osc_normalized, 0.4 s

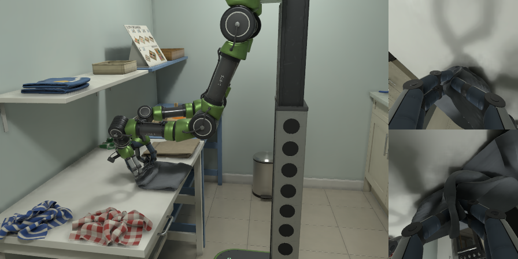R 510 42 868, -38 24 -89, -64 -76 7, 0, tips 0 -5 141, 12 12 146, -12 12 146. L 515 181 867, -38 0 -93, 66 -71 -26, 0, tips 0 5 141, 12 -9 145, -12 -5 143. Base. Camera -10 1448 1451, 20 -94 -28, -98 -20 -3

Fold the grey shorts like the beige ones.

[-0.011, 0.000, 0.026, 0.002, -0.013, 0.001, 1.00, 0.000, 0.000, 0.000, 0.000, 0.000, 0.000, 0.000, 0.000, 0.000, -0.010, -0.001, 0.033, 0.001, -0.012, 0.000, 1.00, 0.000, 0.000, 0.000, 0.000, 0.000, 0.000, 0.000, 0.000, 0.000, 0.000, 0.000, 0.000]
